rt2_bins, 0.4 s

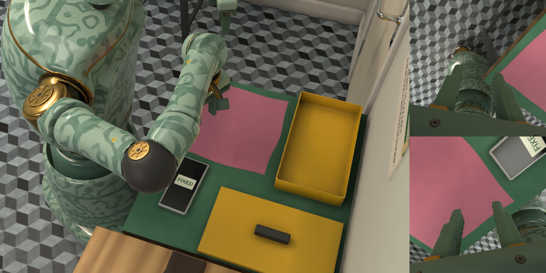R 413 -85 126, 0 0 -100, -58 -82 0, 37. L 387 214 146, 0 1 -100, 37 -93 -1, 37. Camera 602 -764 1041, -15 55 -82, 97 26 0

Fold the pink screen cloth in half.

0 109 126 112 128 128 35 168 123 101 108 129 128 184 169
